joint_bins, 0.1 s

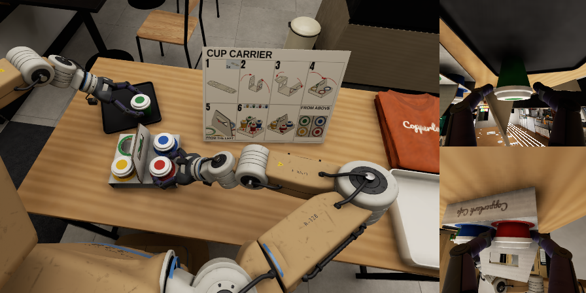R joints 102 63 -114 139 -21 -9 -6, 339 -113 59, 27 76 -59, -94 34 0, 55, tips 0 -36 146, 0 36 146. L joints 97 7 -100 45 -43 35 -24, 578 -5 63, 13 -71 -69, 98 19 0, 71, tips 0 44 146, 0 -43 147. Torso joints 368. Base. Camera 66 -264 678, 49 -3 -87, 0 -100 3

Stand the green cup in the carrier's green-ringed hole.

128 128 128 128 128 128 128 81 128 126 128 128 131 129 128 128 128 128 128 128 128 125 128 126 128 128 130 128 128 128 128 128
